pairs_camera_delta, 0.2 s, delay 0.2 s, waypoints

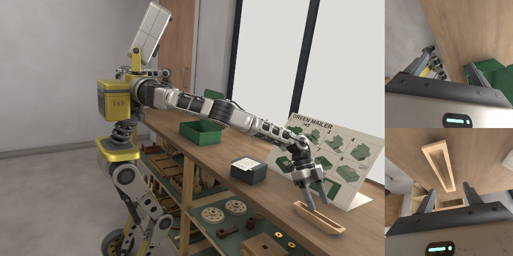R 422 253 829, 25 94 -22, 85 -10 51, 66. L -180 -158 1662, -6 95 30, 100 5 4, 94. Base. Camera 1330, 6 -95 -30

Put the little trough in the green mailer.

R: position x=-4 y=+47 z=+13 rotation rx=+0.5 ry=+0.0 rz=+0.0 grip=-6 | L: position x=+1 y=+0 z=+0 rotation rx=-0.1 ry=+0.2 rz=+0.2 | base forward=-1 left=+0 turn_left=+0.0
